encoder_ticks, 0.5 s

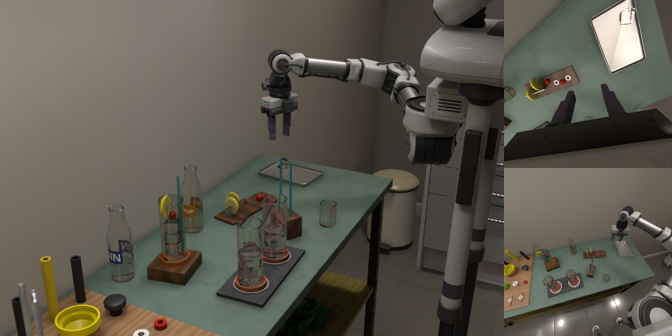R joints 66 100 -79 101 -77 99 57, 721 -119 1043, 0 2 -100, -34 -94 -2, 48. Torso joints 652. Base. Camera -78 1536 1701, 44 -81 -39, -88 -47 -1
2795,3187,1152,3192,1173,3169,2697,48,652,0,0,2048

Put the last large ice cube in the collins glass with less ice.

2813,3142,1083,3034,1095,3130,2568,48,652,0,0,2048
